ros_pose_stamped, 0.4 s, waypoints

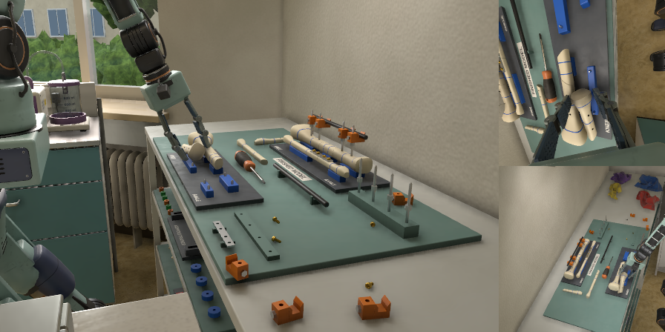R 424 157 76, 40 0 -92, -91 -11 -40, 53. Base. Camera 190 -914 357, 32 90 -29, 94 -34 0
pose: {position: {x: 0.4240, y: 0.1575, z: 0.0756}, orientation: {x: -0.730, y: 0.652, z: -0.151, w: 0.136}}
gripper: {position: 0.0528}
base: {forward: 0.0000, left: 0.0000, turn_left: 0.000}

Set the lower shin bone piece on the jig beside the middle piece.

pose: {position: {x: 0.4229, y: 0.1569, z: 0.0757}, orientation: {x: -0.730, y: 0.652, z: -0.150, w: 0.139}}
gripper: {position: 0.0342}
base: {forward: -0.0001, left: 0.0001, turn_left: 0.000}
